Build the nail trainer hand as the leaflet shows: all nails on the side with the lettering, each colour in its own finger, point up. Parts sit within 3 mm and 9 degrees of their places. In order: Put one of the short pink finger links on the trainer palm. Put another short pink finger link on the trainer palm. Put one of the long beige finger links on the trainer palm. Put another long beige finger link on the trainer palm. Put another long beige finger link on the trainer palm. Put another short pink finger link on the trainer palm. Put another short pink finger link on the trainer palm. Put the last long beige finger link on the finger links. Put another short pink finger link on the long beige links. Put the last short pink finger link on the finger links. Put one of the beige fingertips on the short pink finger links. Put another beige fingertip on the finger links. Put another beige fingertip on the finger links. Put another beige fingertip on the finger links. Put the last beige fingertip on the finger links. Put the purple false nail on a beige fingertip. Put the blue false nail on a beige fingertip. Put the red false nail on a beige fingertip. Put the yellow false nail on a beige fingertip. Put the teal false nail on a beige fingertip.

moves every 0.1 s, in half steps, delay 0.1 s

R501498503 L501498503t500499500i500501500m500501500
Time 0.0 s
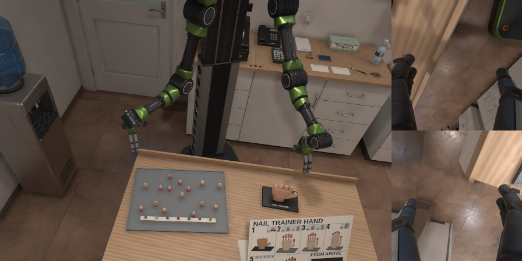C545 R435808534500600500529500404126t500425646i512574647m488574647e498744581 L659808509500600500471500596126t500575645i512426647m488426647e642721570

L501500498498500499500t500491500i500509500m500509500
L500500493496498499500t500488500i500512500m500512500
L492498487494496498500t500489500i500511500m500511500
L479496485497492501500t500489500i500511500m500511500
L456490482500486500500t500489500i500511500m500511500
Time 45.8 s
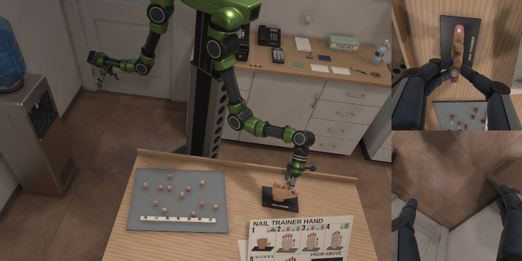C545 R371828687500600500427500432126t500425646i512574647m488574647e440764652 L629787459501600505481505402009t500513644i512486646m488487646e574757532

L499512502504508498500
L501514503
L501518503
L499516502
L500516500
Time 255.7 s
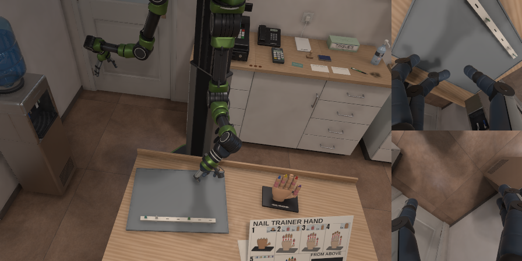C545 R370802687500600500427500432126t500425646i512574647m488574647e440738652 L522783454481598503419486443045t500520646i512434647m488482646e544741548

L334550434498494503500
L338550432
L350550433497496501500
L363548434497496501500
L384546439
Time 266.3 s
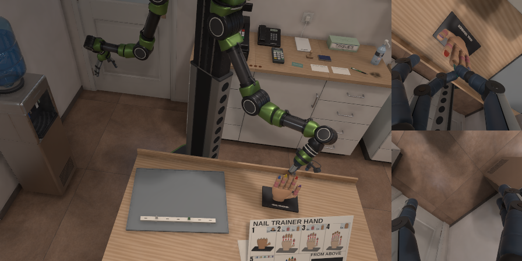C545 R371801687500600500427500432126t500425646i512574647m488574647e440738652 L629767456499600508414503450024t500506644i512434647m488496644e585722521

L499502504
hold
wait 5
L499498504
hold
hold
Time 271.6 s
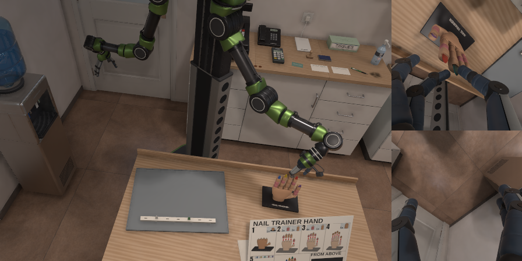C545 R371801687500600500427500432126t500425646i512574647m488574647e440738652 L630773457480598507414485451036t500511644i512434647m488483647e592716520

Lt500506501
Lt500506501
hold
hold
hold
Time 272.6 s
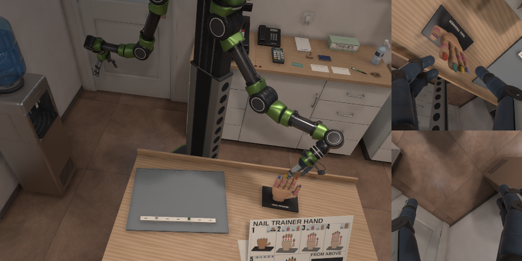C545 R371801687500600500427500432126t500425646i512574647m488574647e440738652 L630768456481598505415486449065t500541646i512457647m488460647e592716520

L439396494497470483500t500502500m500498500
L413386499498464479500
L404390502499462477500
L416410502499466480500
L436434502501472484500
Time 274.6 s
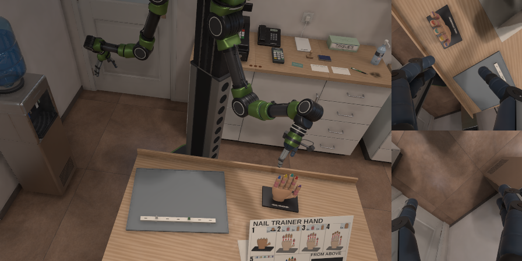C545 R371801687500600500427500432126t500425646i512574647m488574647e440738652 L610740454500600500435500424070t500544646i512457647m488457647e575728525

done
